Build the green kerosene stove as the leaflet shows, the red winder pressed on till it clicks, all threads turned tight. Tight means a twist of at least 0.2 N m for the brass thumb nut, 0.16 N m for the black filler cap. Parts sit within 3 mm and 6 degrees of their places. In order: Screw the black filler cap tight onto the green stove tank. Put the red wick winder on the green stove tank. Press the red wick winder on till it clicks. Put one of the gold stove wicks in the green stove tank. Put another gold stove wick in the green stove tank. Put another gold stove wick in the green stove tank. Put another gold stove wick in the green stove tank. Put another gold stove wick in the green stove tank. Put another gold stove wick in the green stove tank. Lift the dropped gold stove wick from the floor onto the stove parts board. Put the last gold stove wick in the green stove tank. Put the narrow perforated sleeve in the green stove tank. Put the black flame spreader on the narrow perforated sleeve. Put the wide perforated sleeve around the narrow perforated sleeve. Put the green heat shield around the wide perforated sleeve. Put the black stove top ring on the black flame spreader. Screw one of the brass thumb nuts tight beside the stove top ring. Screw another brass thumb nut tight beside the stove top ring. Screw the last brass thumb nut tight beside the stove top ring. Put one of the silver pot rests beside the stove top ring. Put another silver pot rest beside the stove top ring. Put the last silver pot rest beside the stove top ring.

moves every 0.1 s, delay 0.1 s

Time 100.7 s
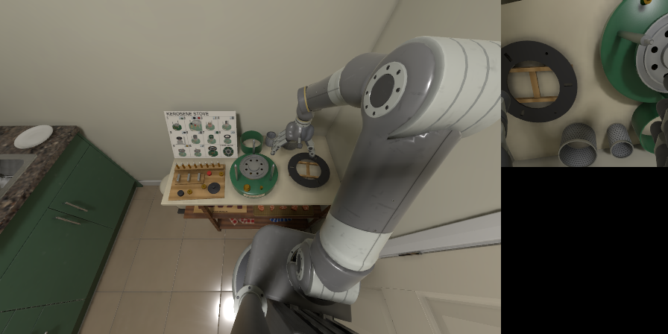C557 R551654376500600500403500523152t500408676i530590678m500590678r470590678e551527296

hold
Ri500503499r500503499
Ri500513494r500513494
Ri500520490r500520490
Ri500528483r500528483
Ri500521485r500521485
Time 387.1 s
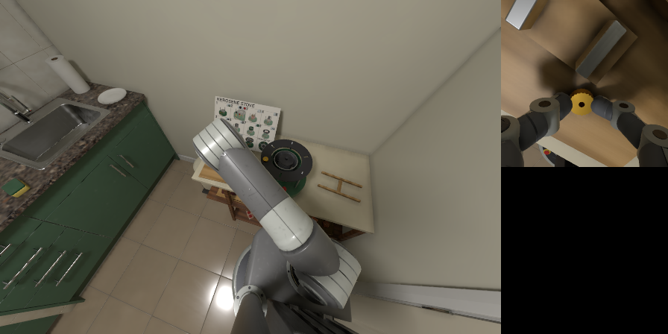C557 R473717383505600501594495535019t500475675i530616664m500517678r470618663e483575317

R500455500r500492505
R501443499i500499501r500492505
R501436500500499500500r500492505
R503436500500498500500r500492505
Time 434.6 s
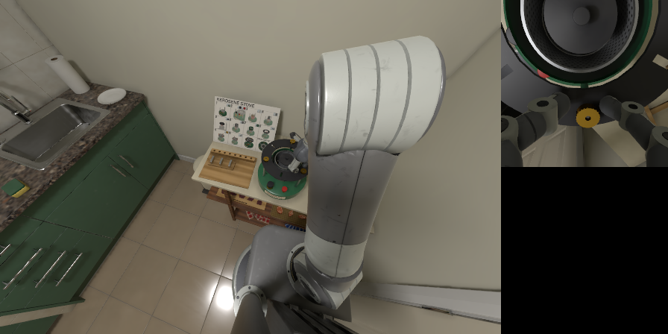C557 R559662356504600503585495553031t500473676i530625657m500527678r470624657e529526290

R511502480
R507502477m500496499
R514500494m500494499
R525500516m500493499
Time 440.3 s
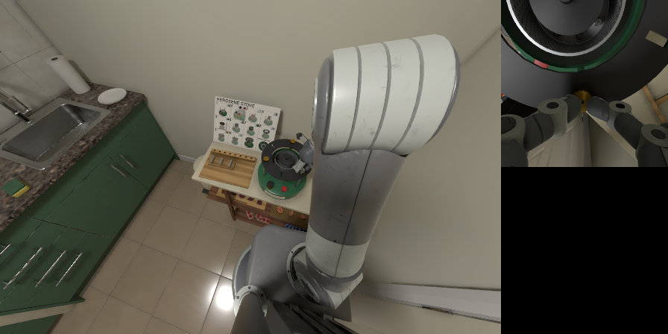C557 R564662355502600501591498541004t500485672i530598675m500512675r470598675e530526289

R500504499500550499500e474510509
R500504499500550500500e472512511
R500504500500551500500e472514512
R500504500500551499500
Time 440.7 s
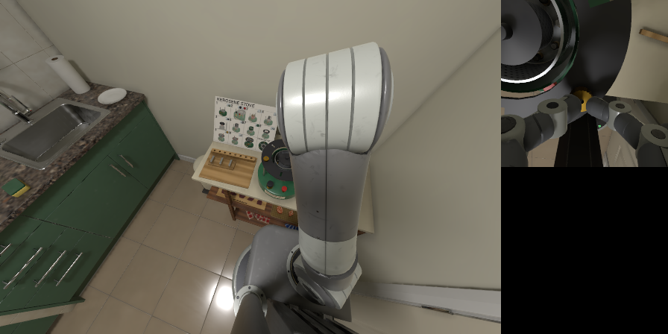C557 R564662354502600499595498470004t500484672i530598675m500512675r470598675e521529292

R500505501499548499500
R500505501500531499500
hold
hold
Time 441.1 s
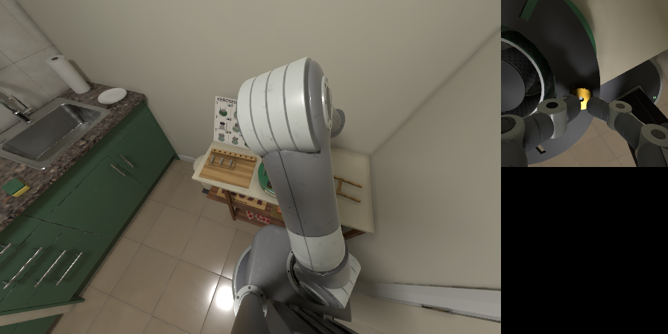C557 R564661354501600498560498420005t500484672i530598675m500512675r470598675e511534295

hold
hold
Rt500516493i500502499m500471484r500502499
R501504501499501500500t500505498i500511493m500486493r500511493
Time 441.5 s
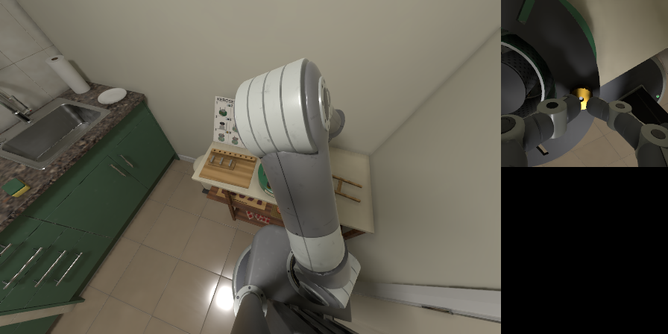C557 R564661354501600499559498419004t500484672i530598675m500512675r470598675e511534295

R501503501t500492503i500516490m500506501r500520487
Rt500486504i500521486m500515503r500517489
Rt500484504i500516489m500518503r500515489
R501503501500497499500t500482505i500511491m500512502r500510492
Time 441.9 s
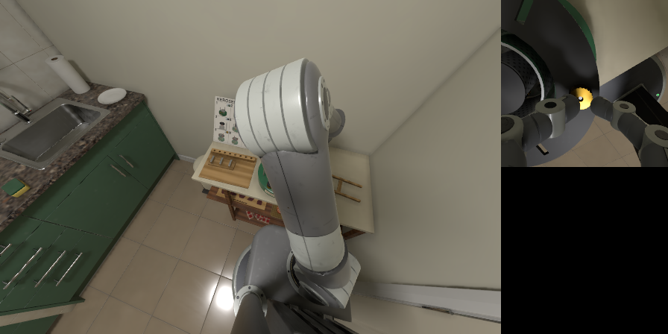C557 R564661354501600498559498419015t500482672i530617663m500520677r470616664e511534295

R499503503499480498500t500481505m500504501
R497503504498461498500t500481505
R497503503498452498500t500485504
R500499500500451499500t500501500
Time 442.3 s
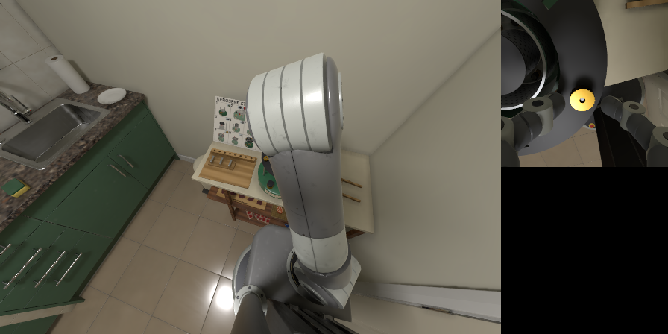C557 R563662354505600498590495457041t500463677i530625657m500528678r470625657e517531293

R500499499500452500500t500506499
R500500500500452501500t500508499
R501502501500451502500t500505499
R501502501499455502500
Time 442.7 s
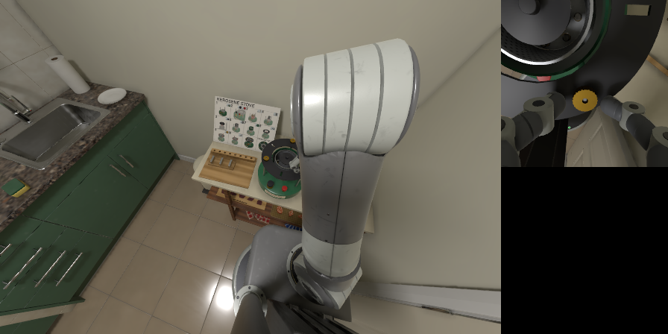C557 R563662354504600501598496521036t500468677i530625657m500528678r470625657e525527289

R501501500499473501500
R500501500500491501500
hold
hold
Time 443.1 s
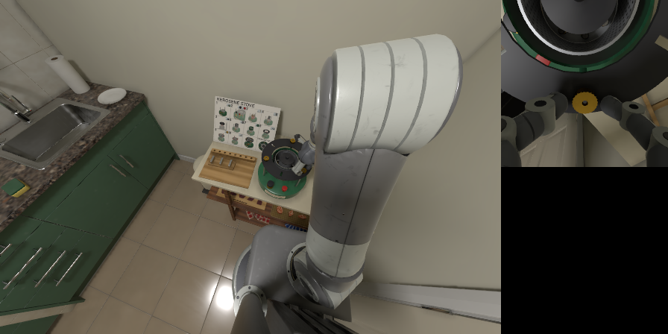C557 R564663355502600501585497553034t500470676i530625657m500528678r470625657e531525289

R501500501500503500500t500505500m500495500
R500500502500504500500m500494500
R500500502500501500500t500505500m500494500
R501500501500498500500t500506500m500494500
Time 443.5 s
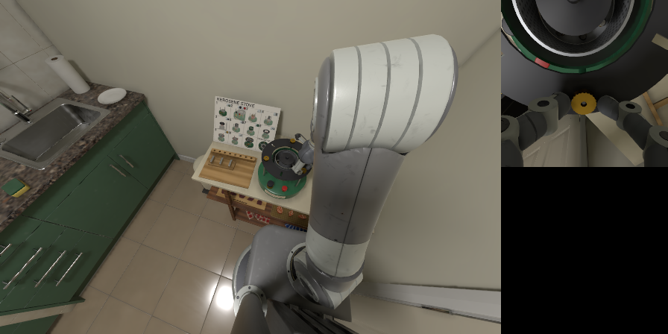C557 R564663355502600501587497550026t500474676i530625657m500523678r470625657e531526290

R501500500500498500500t500505500m500494500
Rt500501500m500494500
Rt500506498i500499500m500491497r500499501
Rt500517493i500496503m500476488r500496503
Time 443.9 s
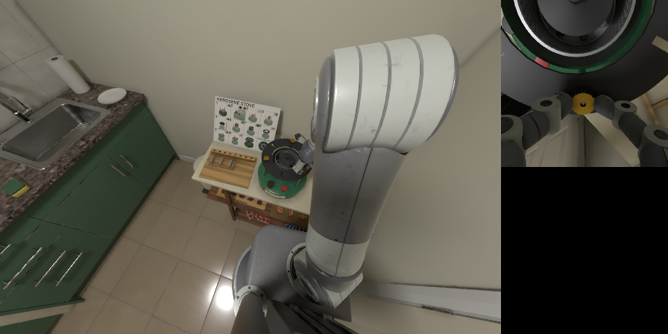C557 R564663355502600501586497552021t500475677i530625657m500520679r470625657e531526290

Rt500527488i500493506m500463479r500493506
Rt500528487i500492506m500461478r500493506
Rt500528487i500492506r500492506
Ri500492506r500492506
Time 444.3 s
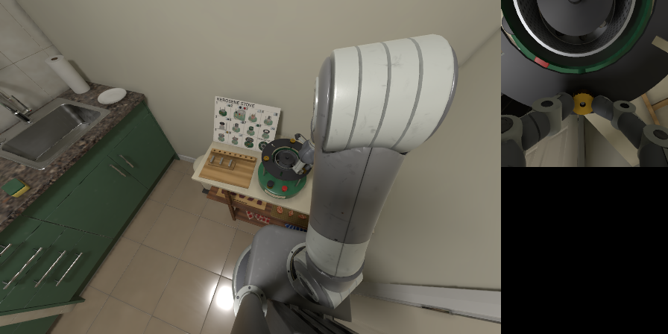C557 R564663355502600501586497552017t500477676i530617663m500518678r470618663e531526290

Ri500492505r500492506
Ri500492505m500461478r500492505
Ri500492505
Rt500527488i500492505r500497502
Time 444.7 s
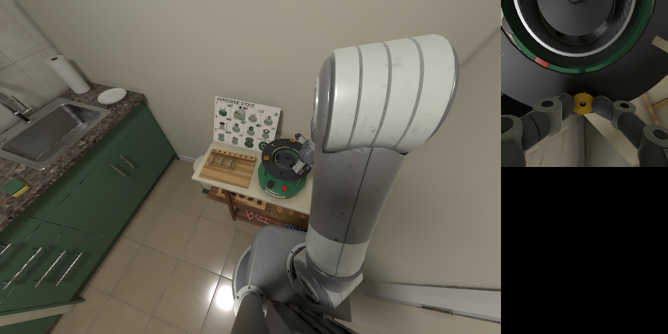C557 R564663355502600501586498552016t500478675i530607670m500517677r470607670e531526290

Rt500522491i500492505m500469483r500495503
Ri500493504m500469483
Rt500518492m500468482r500498501
Rm500467481r500499500
